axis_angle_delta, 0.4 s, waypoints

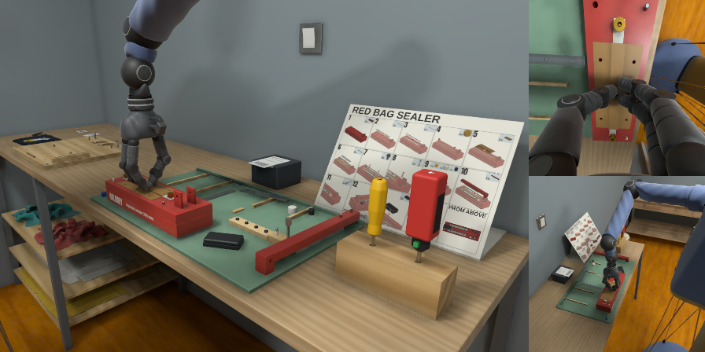R 556 33 95, 0 0 -100, -98 -19 0, 0, tips 0 -11 177, 15 11 178, -15 11 178. Camera 261 -917 406, 54 79 -30, 82 -57 0

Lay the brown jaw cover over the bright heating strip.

position: 0.0 -0.1 0.0; gripper: 0.5; thumb: 0.0 -0.5 -0.1; index: 0.0 0.4 -0.1; middle: 0.0 0.4 0.0
